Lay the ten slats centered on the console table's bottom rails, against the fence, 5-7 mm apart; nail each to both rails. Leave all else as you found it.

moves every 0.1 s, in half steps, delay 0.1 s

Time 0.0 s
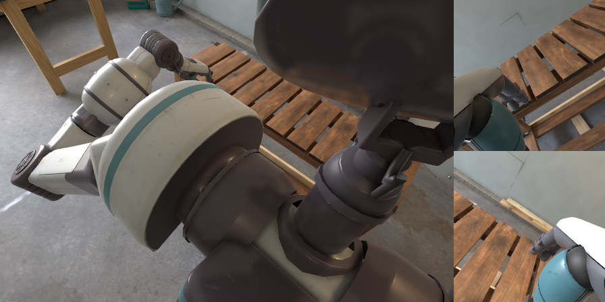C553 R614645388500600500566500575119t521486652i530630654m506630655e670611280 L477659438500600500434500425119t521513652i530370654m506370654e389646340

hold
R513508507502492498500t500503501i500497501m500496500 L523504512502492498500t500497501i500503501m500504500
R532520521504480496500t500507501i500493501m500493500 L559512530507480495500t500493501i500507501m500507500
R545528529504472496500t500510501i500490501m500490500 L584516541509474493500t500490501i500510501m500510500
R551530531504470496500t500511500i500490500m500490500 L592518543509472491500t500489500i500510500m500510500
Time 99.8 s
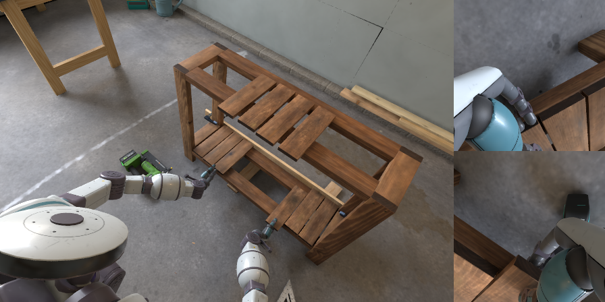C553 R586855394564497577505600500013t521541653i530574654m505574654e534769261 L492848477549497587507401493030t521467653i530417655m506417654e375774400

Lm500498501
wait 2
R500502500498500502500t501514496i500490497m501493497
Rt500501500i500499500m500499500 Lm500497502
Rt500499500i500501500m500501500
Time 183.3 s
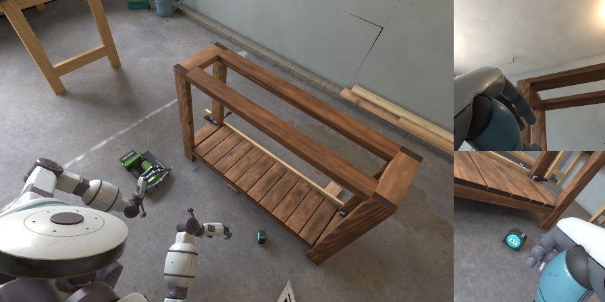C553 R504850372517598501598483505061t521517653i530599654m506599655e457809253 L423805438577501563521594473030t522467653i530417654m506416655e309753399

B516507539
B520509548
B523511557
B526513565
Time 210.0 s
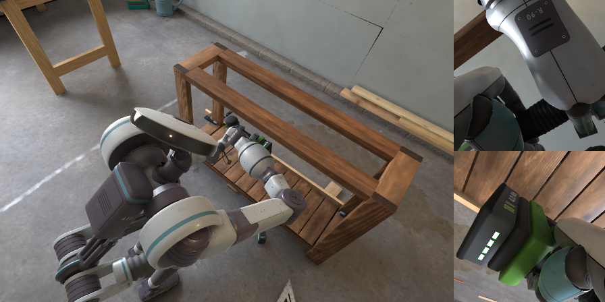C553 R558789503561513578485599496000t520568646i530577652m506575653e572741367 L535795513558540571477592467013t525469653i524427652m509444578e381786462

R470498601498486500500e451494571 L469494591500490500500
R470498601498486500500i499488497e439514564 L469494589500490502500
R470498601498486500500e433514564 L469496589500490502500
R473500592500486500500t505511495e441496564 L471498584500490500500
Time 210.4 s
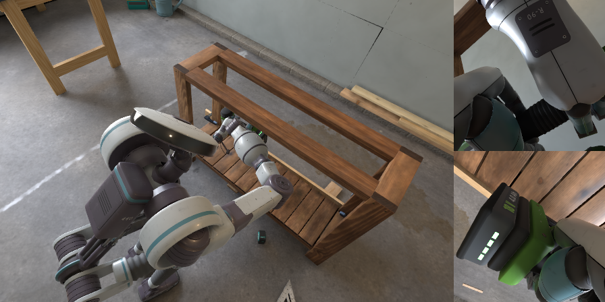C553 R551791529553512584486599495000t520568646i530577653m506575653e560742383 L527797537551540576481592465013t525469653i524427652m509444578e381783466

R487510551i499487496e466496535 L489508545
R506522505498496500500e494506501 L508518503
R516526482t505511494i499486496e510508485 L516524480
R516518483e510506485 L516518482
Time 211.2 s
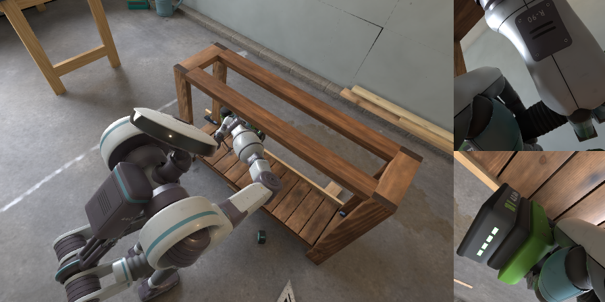C553 R551800538548510587486599496000t520568646i530577653m506575653e552746388 L528805545547539579483592464013t522468653i524427652m508443578e387786466

Re506488501
Rt504510496e506486503
Re504488504
Re504490502
Rt505510495e506486503 L500512500t503477494i502512496
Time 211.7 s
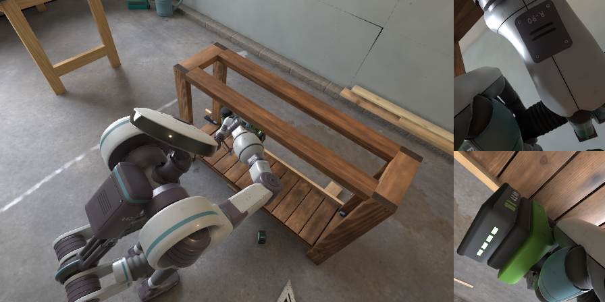C553 R552800538549509587487599497000t520568646i530577653m506575653e553746388 L528805545547540579482592464013t522468653i524427652m508443578e387786466

R502492500m500494498e506484503 Lt501492499i501504499m500500501
R502492502e501488506 L500512500t500501500i500501500
R504492504e501488506 L502512502i500501500
R505492507e501486508 L504512504t500501499i500501499m500501500
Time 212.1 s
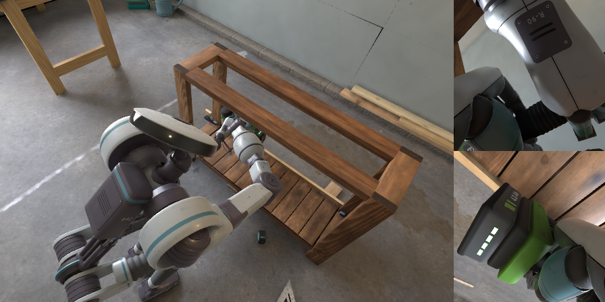C553 R552800538549509587487599497000t520568646i530578653m506574653e552746388 L528805545547540579482592464016t522469653i524424653m508442578e388786466

R507492507e501484510 L502512504t500499499i500501499
R505492507e501484506 L502512504t500500499i500498499m500501500
R504496504e499488508 Lt500501500i499493501m500501503
Re502490504 Lt500499500i498489502m500503507
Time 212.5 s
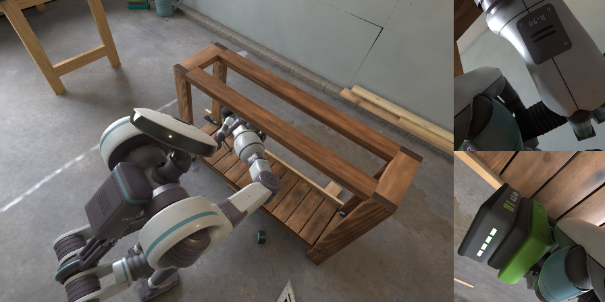C553 R554800540548510587487599497000t520568646i530578653m505574653e552746389 L529805546547540579482592464022t522475653i524422652m508442579e389786466

Re504488502 Li498488502m500504512
Re506490501 Lt499498500i498493501
Re504492500 Li500499500m500501508
Re506494499 Lm500500509
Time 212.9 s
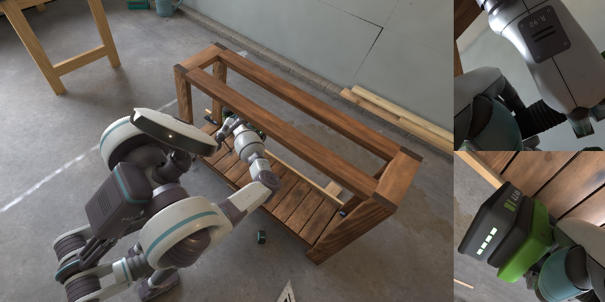C553 R554800540548510587486599496000t520568647i530577653m506574653e551745390 L529806545547540579482592464026t522474653i522409655m508446589e389786466

Re504492498 Lt500498500i500501500m500500506
Re504492498 Lt500495500i499499500m500499502
Re506494497 L498504504m500499499
Re504496498 Li500505499m500499499
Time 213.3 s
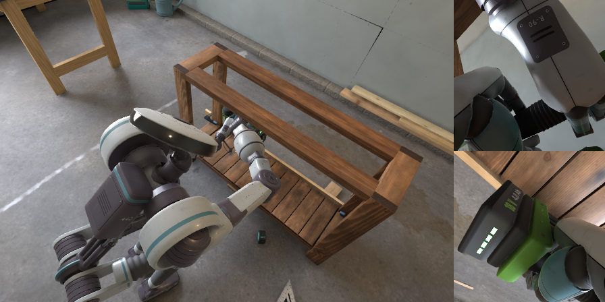C553 R554800540549511587486599495000t520568647i530577653m506574653e551745390 L529806545547540579483592464024t521472653i522409655m508447594e389786466

Re504496498 Lt501485497i502516497m500500497
Re506492497 Lt502474493i504526494m500500496
Re506494497 Lt502472491i504527493m500500496
Ri499484495e504494500 L500508502t502475492i504527492m500500496
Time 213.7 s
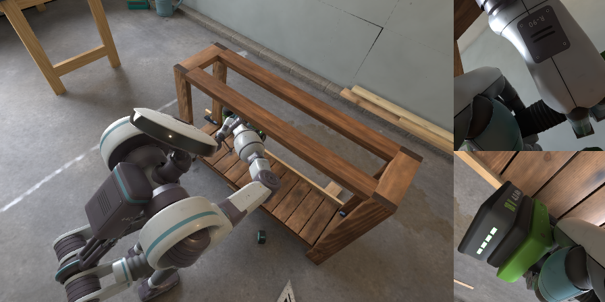C553 R554800540549511587486599496000t520568647i530578653m506573653e551745390 L529806546547539579483592464014t522464652i523415654m508446589e389786466

Re504492500 Lm500500496
Rt504511494e506488501 Lm500500496
Rm501495498e506490501 Lt502475492i504524493m500500496
Re504492500
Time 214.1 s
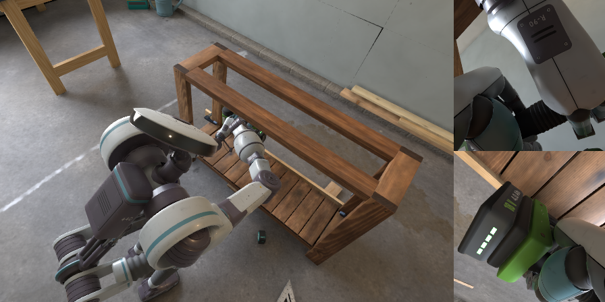C553 R554801540549510587486599496000t520568647i530577653m506573653e551745390 L529806546547540579483592464013t522464652i523418653m508445584e389786466

Rt504511495e504490500 Lm500500497
Re504490500
Re506490501 Lt502474491i503522493m500500497
Re506490501
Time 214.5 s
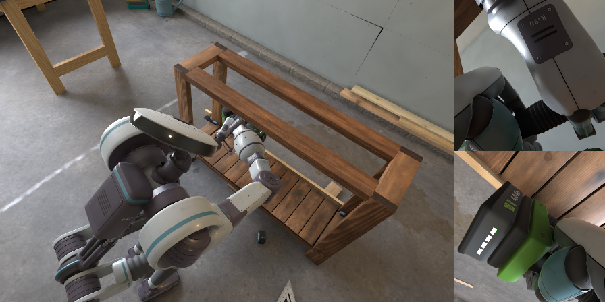C553 R554801540548510587487599496000t520568647i530577653m506574653e551746390 L529806546547540579482592464013t522464652i523419653m508443582e389786466

Re504490502
R498492498e504490500 L498506502
R496490500e504488500 L498504502
R496488502e502488504 L496498504
R489480505e501484506 L489486507
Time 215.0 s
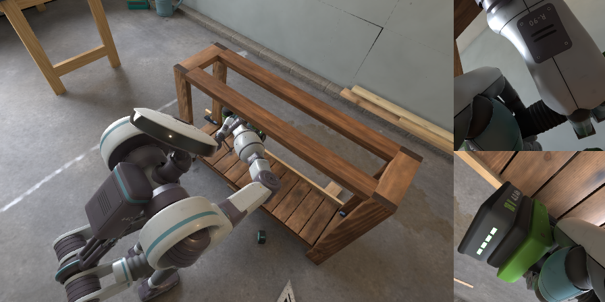C553 R554800540548510587487599496000t520568647i530577653m506574653e551746390 L529806546547540579482592464013t522464652i523419653m508443580e389786466

R485470509e501478512 L485474513
R479460512e498476516 L480460516
R481458508e501478510 L483456510
R505466470496502500500e528488477 L507460473502502500500
